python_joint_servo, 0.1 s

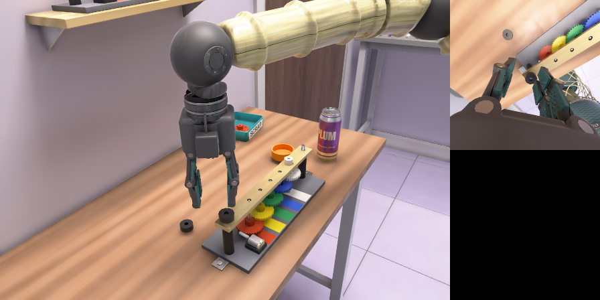R joints 118 13 82 93 -63 -87 -58, 662 162 138, 0 0 -100, -70 -72 0, 46. Torso joints 399. Camera 294 456 488, 65 -57 -50, -69 -72 -6
arm.servo_j([2.066, 0.222, 1.426, 1.622, -1.092, -1.521, -1.017])
arm.gripper.move(0.046)
torso.move(0.399)

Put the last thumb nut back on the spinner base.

arm.servo_j([2.033, 0.199, 1.439, 1.535, -1.118, -1.553, -1.225])
